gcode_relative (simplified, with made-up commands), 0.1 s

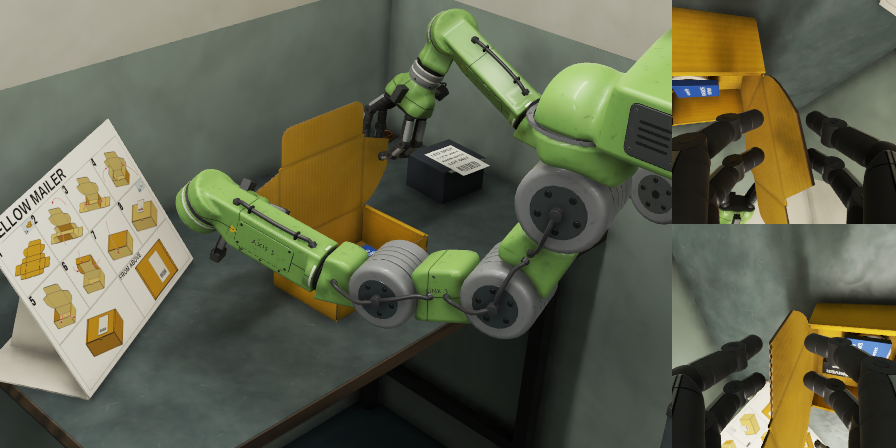R 702 -142 998, 35 26 -90, -93 7 -35, 34, tips 19 -25 146, 18 25 147, -18 25 147, -18 -25 146. L 694 160 966, 40 -74 -53, 92 34 21, 34, tips 18 25 146, 18 -25 147, -18 -25 147, -18 25 147. Base. Camera -513 1202 1876, 61 -62 -50, -70 -72 3

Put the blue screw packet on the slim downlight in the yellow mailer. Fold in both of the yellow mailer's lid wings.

T1 G91 G1 X0.3 Y-0.9 Z0.3 A0.0 B0.0 C0.0 S33.7
T2 G91 G1 X0.3 Y-0.8 Z-0.6 A0.0 B0.0 C0.0 S34.3
